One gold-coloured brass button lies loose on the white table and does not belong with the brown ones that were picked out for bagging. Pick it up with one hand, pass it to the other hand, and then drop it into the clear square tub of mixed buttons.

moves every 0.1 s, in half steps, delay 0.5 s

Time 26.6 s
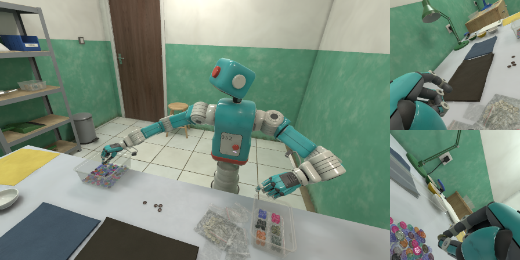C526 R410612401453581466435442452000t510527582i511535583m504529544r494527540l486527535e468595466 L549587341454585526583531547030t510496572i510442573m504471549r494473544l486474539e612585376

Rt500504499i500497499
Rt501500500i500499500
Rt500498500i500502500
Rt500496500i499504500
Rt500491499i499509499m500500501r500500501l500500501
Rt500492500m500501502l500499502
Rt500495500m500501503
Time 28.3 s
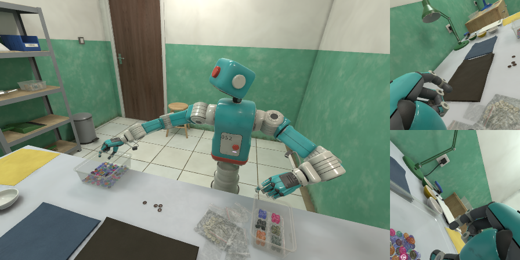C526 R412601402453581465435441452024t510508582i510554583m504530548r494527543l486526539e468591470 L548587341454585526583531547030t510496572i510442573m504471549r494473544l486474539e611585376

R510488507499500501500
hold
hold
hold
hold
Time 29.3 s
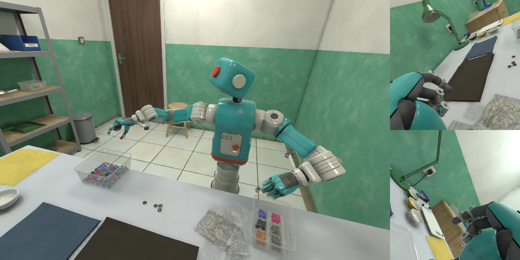C526 R422585409449577463438436454030t510503582i510558583m504529549r494527543l486526540e473590476 L549587341454585526583531547030t510496572i510442573m504471549r494473544l486474539e611585376

hold
hold
hold
hold
hold
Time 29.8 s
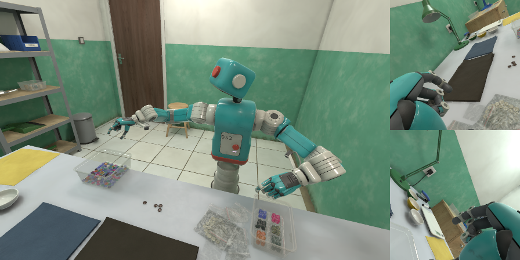C526 R422585409449577463438436454030t510503582i510558583m504529549r494527543l486526540e473590476 L549587341454585526583531547030t510496572i510442573m504471549r494473544l486474539e611585376

done
